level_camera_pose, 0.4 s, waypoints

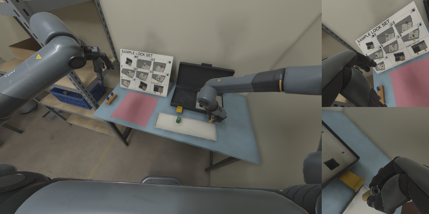R 313 554 342, -1 100 0, 99 1 -11, 12, tips 16 31 123, 25 61 125, 6 58 124, -13 40 62. L -255 300 426, 0 100 0, -4 0 -100, 96, tips 17 13 122, 29 -106 123, 6 -107 125, -18 -107 121. Base. Camera 645, 0 79 61, 100 0 0
R578639336499600500599501489012t500500500i500500500m500500500r500500500 L436575356500600500496500400096t500500500i500500500m500500500r500500500 B500500500

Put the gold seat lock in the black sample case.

R584632351499600500600501501000t502515495i499490496m500494497r500501496
